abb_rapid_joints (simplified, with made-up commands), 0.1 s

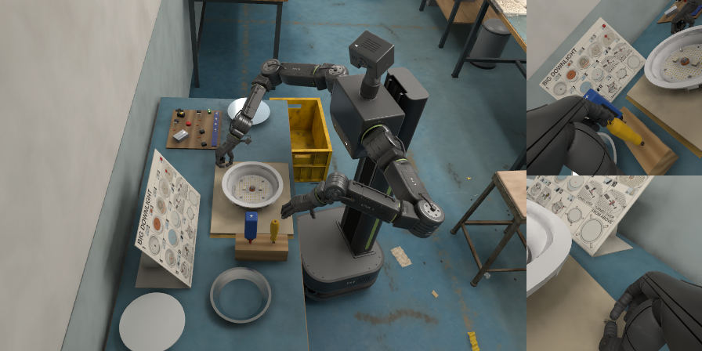R joints 70 49 -94 98 44 -34 70, 570 -133 12, 2 34 -94, 99 14 8, 0, tips 15 29 90, 16 46 92, 6 37 59, -9 34 52, -18 33 48. L joints 130 94 -115 126 91 -66 9, 418 332 224, 0 0 -100, -91 42 0, 81, tips 13 10 103, 18 -89 104, 3 -90 105, -11 -90 102, -24 -88 86. Torso joints 690. Base. Camera 847 1166 1410, -22 -64 -74, -96 28 5
T_ROB_R: MoveAbsJ [70.2,48.6,-94.5,98.4,44.0,-33.6,69.6], v10, fine, tool0;
T_ROB_R: g_MoveTo 0.0;
T_ROB_R: Set_thumb [14.7,28.9,90.2];
T_ROB_R: Set_index [15.6,46.0,91.7];
T_ROB_R: Set_middle [5.7,37.0,59.5];
T_ROB_R: Set_ring [-8.7,33.9,52.5];
T_ROB_R: Set_little [-18.2,33.0,47.8];
T_ROB_L: MoveAbsJ [129.7,93.8,-115.2,126.4,91.0,-66.5,9.4], v10, fine, tool0;
T_ROB_L: g_MoveTo 80.6;
T_ROB_L: Set_thumb [12.6,10.4,103.3];
T_ROB_L: Set_index [17.7,-89.1,104.2];
T_ROB_L: Set_middle [3.3,-89.6,105.2];
T_ROB_L: Set_ring [-10.5,-90.1,102.1];
T_ROB_L: Set_little [-23.7,-87.9,85.7];
Set_torso [690.3];
Set_base [0.0,0.0,0.0];

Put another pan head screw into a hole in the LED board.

T_ROB_R: MoveAbsJ [71.7,50.4,-95.9,99.1,43.6,-34.3,65.5], v100, fine, tool0;
T_ROB_R: g_MoveTo 0.1;
T_ROB_R: Set_thumb [14.8,30.8,89.2];
T_ROB_R: Set_index [15.4,44.7,91.0];
T_ROB_R: Set_middle [5.6,36.9,60.2];
T_ROB_R: Set_ring [-8.8,34.0,52.2];
T_ROB_R: Set_little [-18.0,32.9,47.8];
Set_base [-0.1,0.0,0.0];
